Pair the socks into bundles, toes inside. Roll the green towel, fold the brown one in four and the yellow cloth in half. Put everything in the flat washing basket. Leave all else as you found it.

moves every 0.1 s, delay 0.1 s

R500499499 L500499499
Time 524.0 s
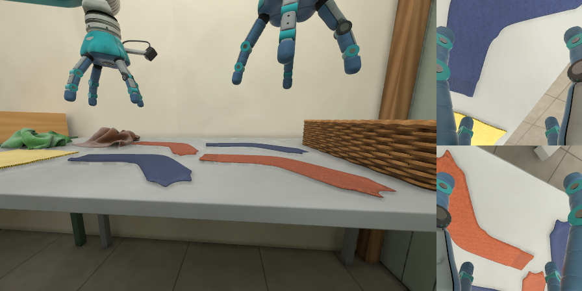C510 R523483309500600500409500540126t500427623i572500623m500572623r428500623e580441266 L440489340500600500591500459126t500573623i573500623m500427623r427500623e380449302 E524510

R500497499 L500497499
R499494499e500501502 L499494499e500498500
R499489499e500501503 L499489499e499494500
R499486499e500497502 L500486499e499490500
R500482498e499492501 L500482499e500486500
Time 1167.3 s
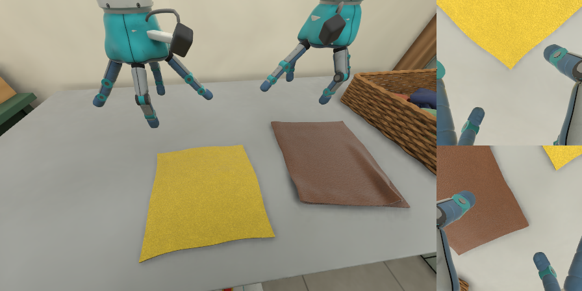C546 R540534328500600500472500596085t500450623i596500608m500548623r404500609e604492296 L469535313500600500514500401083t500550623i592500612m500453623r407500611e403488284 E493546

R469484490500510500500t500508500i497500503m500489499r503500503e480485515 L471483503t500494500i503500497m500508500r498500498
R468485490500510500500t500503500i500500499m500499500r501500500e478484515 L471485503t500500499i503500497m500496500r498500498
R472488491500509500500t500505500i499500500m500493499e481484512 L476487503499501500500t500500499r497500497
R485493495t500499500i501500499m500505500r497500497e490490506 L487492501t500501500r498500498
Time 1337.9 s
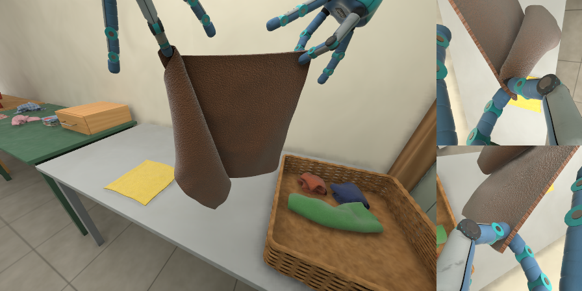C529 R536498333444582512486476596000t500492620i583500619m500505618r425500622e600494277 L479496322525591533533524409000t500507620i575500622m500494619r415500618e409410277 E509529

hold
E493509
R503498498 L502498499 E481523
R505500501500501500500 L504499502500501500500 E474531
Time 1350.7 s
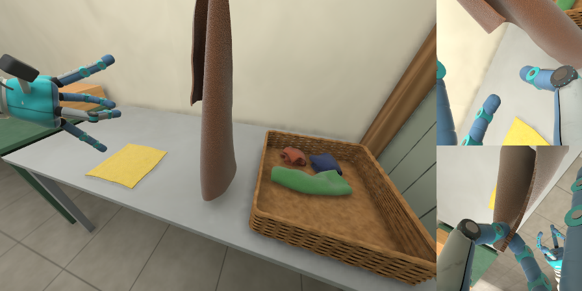C536 R497473347477593528443510419000t500492620i583500619m500504618r425500622e563454294 L445531327572535560562507422034t500524623i592500613m500476623r404500609e357487249 E503535

R501498498503482495500 L500507499500500495500
R501497498504482494500 L500507500500499495500
R501498499504482494500 L500507499501499496500t500499500i505500496m500502500
R500498499504483495500 L500507499501500496500i503500497m500501500r498500498
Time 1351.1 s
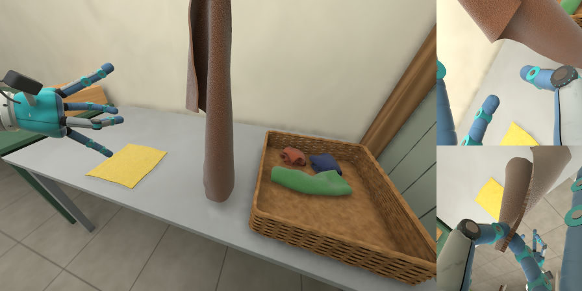C536 R497473347478594527468519407000t500492620i583500619m500504618r425500622e563453294 L445535327574530561563502422035t500524623i592500613m500476623r405500610e357495246 E503535

R500498498504484495500 L500506499500500496500i503500497
R501498499503489497500 L500503499500499497500i503500497
R501498499501496499500 L500500499t500501500i502500498
Li502500498
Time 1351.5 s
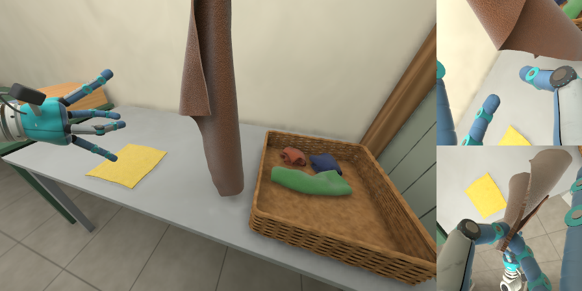C536 R498473347478594527487524404000t500492620i583500619m500504618r425500622e563452294 L445537327575526561563500423033t500523623i592500612m500477623r405500610e358499244 E503535

hold
Li502500498
hold
hold
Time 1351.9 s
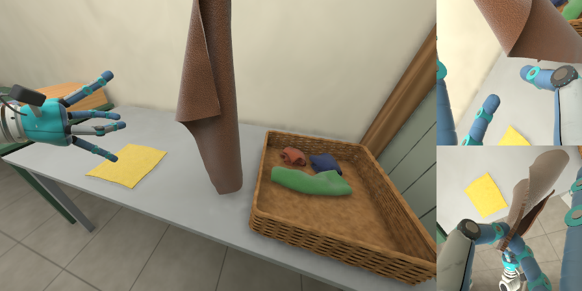C536 R498473347478594527487524404000t500492620i583500619m500504618r425500622e563452294 L445537327575526561564500423034t500524623i591500613m500477623r405500610e358500243 E503535

Li504500497
hold
hold
Li503500497
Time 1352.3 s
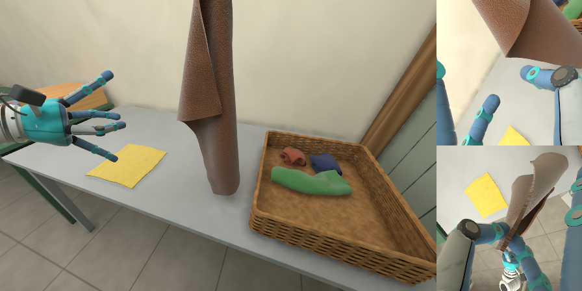C536 R498473347478594527487524404000t500492620i583500619m500504618r425500622e563452294 L445537327575526561564500423034t500524623i593500612m500477623r405500610e358500244 E503535

Li503500497
Li503500497
hold
hold
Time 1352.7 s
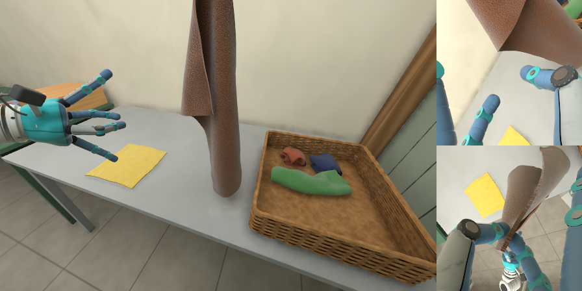C536 R498473347478594527487524404000t500492620i583500619m500504618r425500622e563452294 L445537327575526561564500423034t500524623i593500611m500477623r405500610e358500244 E503535

hold
hold
hold
hold
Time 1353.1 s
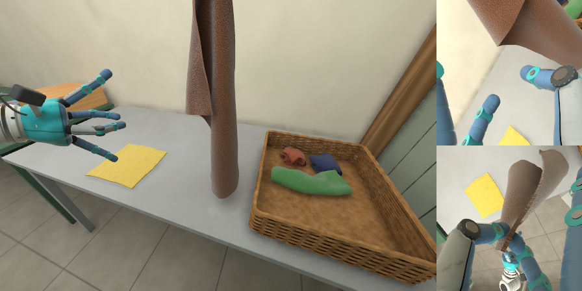C536 R498473347478594527487524404000t500492620i583500619m500504618r425500622e563452294 L445537327575526561564500423034t500524623i593500611m500477623r405500610e358500244 E503535

hold
hold
hold
hold
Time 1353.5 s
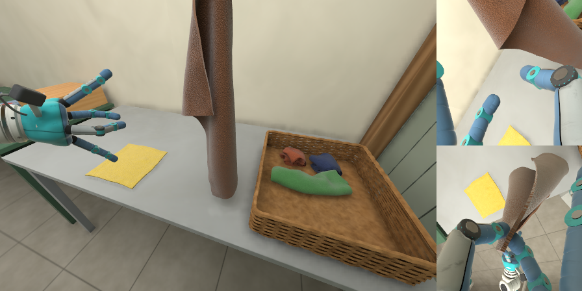C536 R498473347478594527487524404000t500492620i583500619m500504618r425500622e563452294 L445537327575526561564500423034t500524623i593500611m500477623r405500610e358500243 E503535

hold
hold
hold
hold
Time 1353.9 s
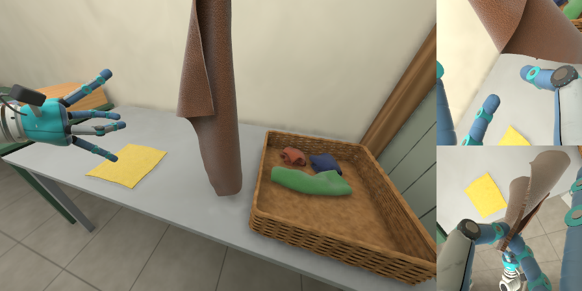C536 R498473347478594527487524404000t500492620i583500619m500504618r425500622e563452294 L445537327575526561564500423034t500524623i593500611m500477623r405500610e358500243 E503535

hold
hold
hold
hold
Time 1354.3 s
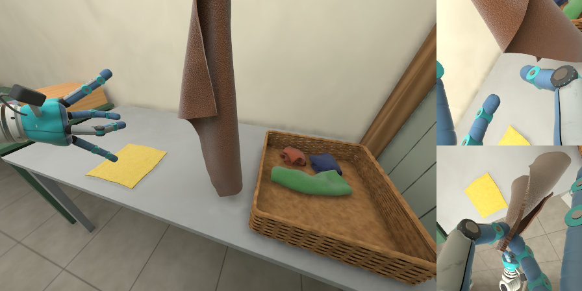C536 R498473347478594527487524404000t500492620i583500619m500504618r425500622e563452294 L445537327575526561564500423034t500524623i593500611m500477623r405500610e358500243 E503535

hold
hold
hold
hold
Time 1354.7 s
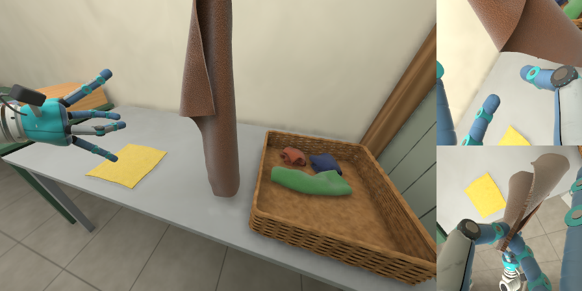C536 R498473347478594527487524404000t500492620i583500619m500504618r425500622e563452294 L445537327575526561564500423034t500524623i593500611m500477623r405500610e358500243 E503535

hold
hold
hold
hold
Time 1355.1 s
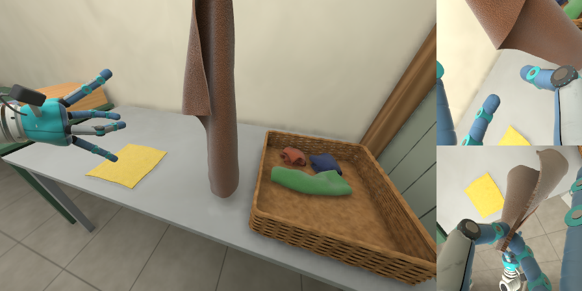C536 R498473347478594527487524404000t500492620i583500619m500504618r425500622e563452294 L445537327575526561564500423034t500524623i593500611m500477623r405500610e358500244 E503535

hold
hold
hold
hold
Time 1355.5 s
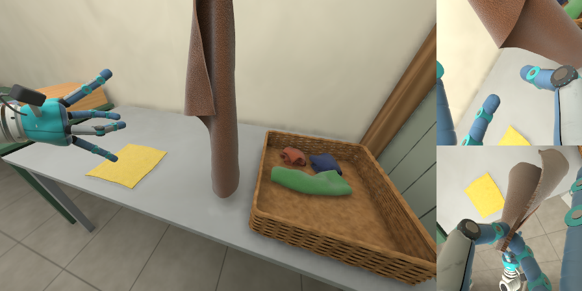C536 R498473347478594527487524404000t500492620i583500619m500504618r425500622e563452294 L445537327575526561564500423034t500524623i593500611m500477623r405500610e358500244 E503535

hold
hold
hold
hold
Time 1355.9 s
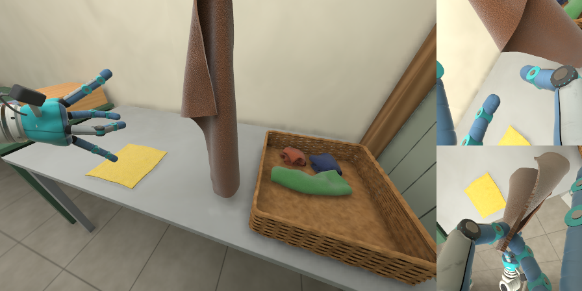C536 R498473347478594527487524404000t500492620i583500619m500504618r425500622e563452294 L445537327575526561564500423034t500524623i593500611m500477623r405500610e358500244 E503535

hold
hold
hold
hold
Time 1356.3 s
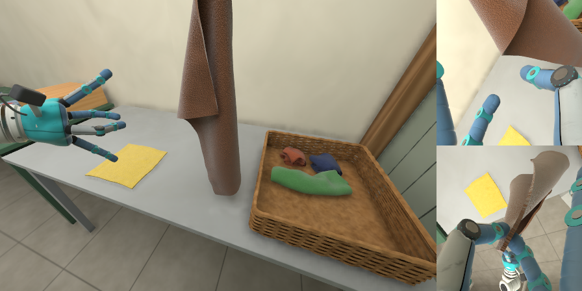C536 R498473347478594527487524404000t500492620i583500619m500504618r425500622e563452294 L445537327575526561564500423034t500524623i593500611m500477623r405500610e358500244 E503535

hold
hold
hold
hold
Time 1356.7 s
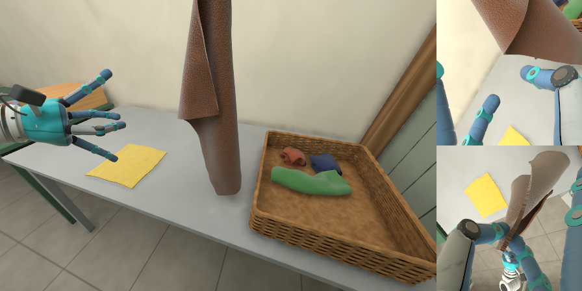C536 R498473347478594527487524404000t500492620i583500619m500504618r425500622e563452294 L445537327575526561564500423034t500524623i593500611m500477623r405500610e358500244 E503535

hold
hold
hold
hold
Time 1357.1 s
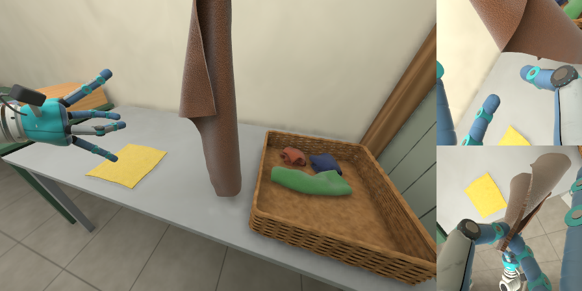C536 R498473347478594527487524404000t500492620i583500619m500504618r425500622e563452294 L445537327575526561564500423034t500524623i593500611m500477623r405500610e358500244 E503535

hold
hold
hold
hold
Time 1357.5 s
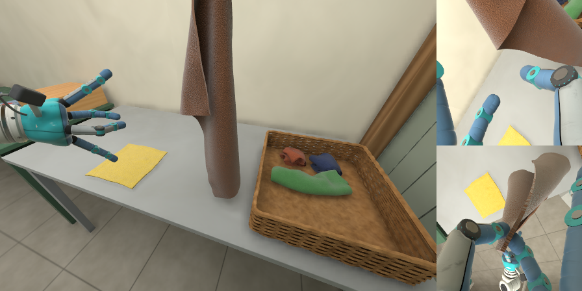C536 R498473347478594527487524404000t500492620i583500619m500504618r425500622e563452294 L445537327575526561564500423034t500524623i593500611m500477623r405500610e358500244 E503535

hold
hold
hold
hold
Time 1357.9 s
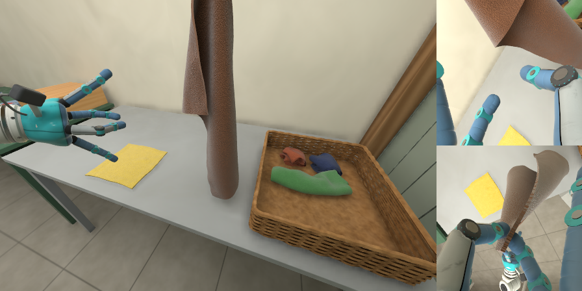C536 R498473347478594527487524404000t500492620i583500619m500504618r425500622e563452294 L445537327575526561564500423034t500524623i593500611m500477623r405500610e358500244 E503535

hold
hold
hold
hold
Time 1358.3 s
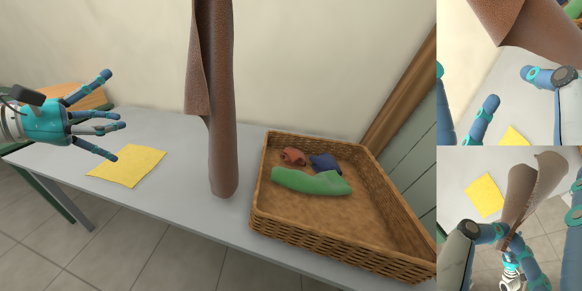C536 R498473347478594527487524404000t500492620i583500619m500504618r425500622e563452294 L445537327575526561564500423034t500524623i593500611m500477623r405500610e358500244 E503535

hold
hold
hold
hold
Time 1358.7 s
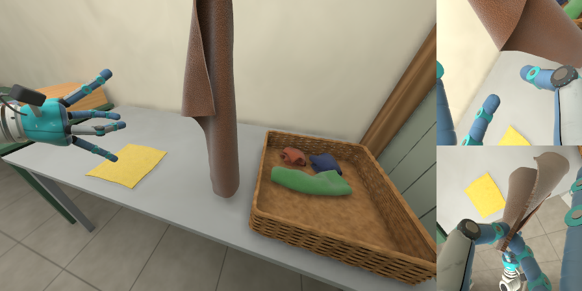C536 R498473347478594527487524404000t500492620i583500619m500504618r425500622e563452294 L445537327575526561564500423034t500524623i593500611m500477623r405500610e358500244 E503535

hold
hold
hold
hold
